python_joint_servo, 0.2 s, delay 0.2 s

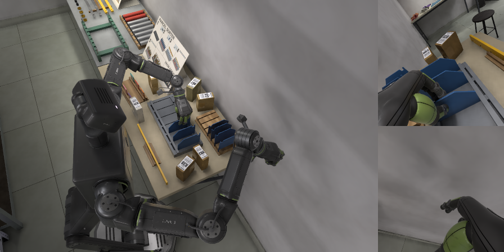R joints 88 24 -60 83 -126 96 -133, 602 -116 375, 0 0 -100, 100 0 0, 96, tips 15 -12 123, 23 106 124, 6 106 125, -10 40 66, -21 39 60. L joints 75 80 -101 99 130 -53 -77, 365 330 97, -9 -11 -99, -28 96 -8, 0, tips 15 -39 124, 24 -53 126, 6 -54 125, -10 -43 56, -22 -42 51. Torso joints 451. Base. Camera 202 -584 1326, 13 58 -81, 98 -21 1
right.servo_j([1.541, 0.426, -1.039, 1.441, -2.202, 1.669, -2.326])
right.gripper.move(0.096)
right.move_thumb(0.015, -0.012, 0.123)
right.move_index(0.023, 0.106, 0.124)
right.move_middle(0.006, 0.106, 0.125)
right.move_ring(-0.010, 0.040, 0.066)
right.move_little(-0.021, 0.039, 0.060)
left.servo_j([1.314, 1.395, -1.764, 1.722, 2.277, -0.925, -1.344])
left.gripper.move(0.000)
left.move_thumb(0.015, -0.039, 0.124)
left.move_index(0.024, -0.053, 0.126)
left.move_middle(0.006, -0.054, 0.125)
left.move_ring(-0.010, -0.043, 0.056)
left.move_little(-0.022, -0.042, 0.051)
torso.move(0.451)
base.move(0.000, 0.000, 0.000)

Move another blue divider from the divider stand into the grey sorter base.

right.servo_j([1.541, 0.426, -1.039, 1.442, -2.201, 1.669, -2.326])
right.move_ring(-0.010, 0.041, 0.066)
right.move_little(-0.021, 0.039, 0.059)
left.servo_j([1.324, 1.405, -1.756, 1.736, 2.269, -0.935, -1.326])
left.gripper.move(0.011)
left.move_thumb(0.015, -0.032, 0.124)
left.move_index(0.024, -0.061, 0.125)
left.move_middle(0.006, -0.061, 0.125)
left.move_ring(-0.010, -0.042, 0.058)
left.move_little(-0.021, -0.041, 0.051)
